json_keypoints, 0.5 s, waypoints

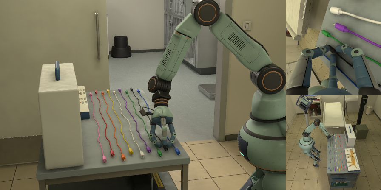R 403 183 16, -6 69 -72, 5 -72 -70, 20, tips 0 -20 146, 16 6 145, -16 6 145. Base. Camera 446 1472 621, 3 -95 -30, -100 -2 -1
{"arm": {"points": [409.9, 99.9, 102.1, 402.2, 197.4, 29.8, 404.2, 169.0, 2.2], "thumb": [0.0, -19.6, 146.5], "index": [15.8, 5.9, 145.4], "middle": [-15.8, 6.1, 145.4]}, "base": [0.0, 0.0, 0.000]}

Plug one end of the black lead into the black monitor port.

{"arm": {"points": [409.8, 100.8, 99.6, 402.3, 191.2, 20.4, 403.3, 176.9, 6.5], "thumb": [0.0, -19.7, 146.5], "index": [-1.2, 0.0, 139.4], "middle": [1.2, 0.2, 139.4]}}
